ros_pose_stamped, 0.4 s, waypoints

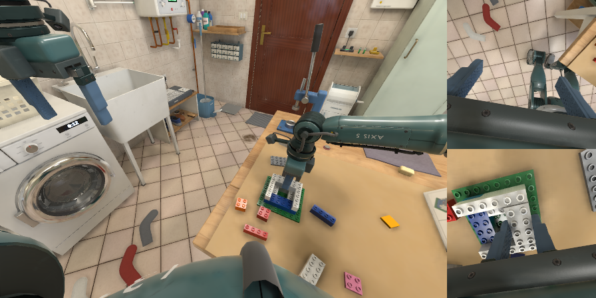R 469 -135 60, 0 0 -100, 95 -30 0, 30. L 333 328 336, 0 0 -100, 0 -100 0, 110. Base. Camera 111 14 489, 74 12 -66, 16 -99 0
right_pose: {position: {x: 0.4689, y: -0.1353, z: 0.0601}, orientation: {x: -0.805, y: -0.593, z: -0.001, w: 0.001}}
right_gripper: {position: 0.0305}
left_pose: {position: {x: 0.3327, y: 0.3283, z: 0.3364}, orientation: {x: -1.000, y: -0.001, z: -0.001, w: 0.000}}
left_gripper: {position: 0.1100}
base: {forward: 0.0000, left: 0.0000, turn_left: 0.000}

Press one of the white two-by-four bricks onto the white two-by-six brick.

right_pose: {position: {x: 0.4690, y: -0.1353, z: 0.0471}, orientation: {x: -0.805, y: -0.593, z: 0.000, w: 0.002}}
right_gripper: {position: 0.0000}
left_pose: {position: {x: 0.3333, y: 0.3283, z: 0.3360}, orientation: {x: -1.000, y: -0.001, z: 0.000, w: 0.000}}
base: {forward: -0.0001, left: 0.0000, turn_left: 0.000}
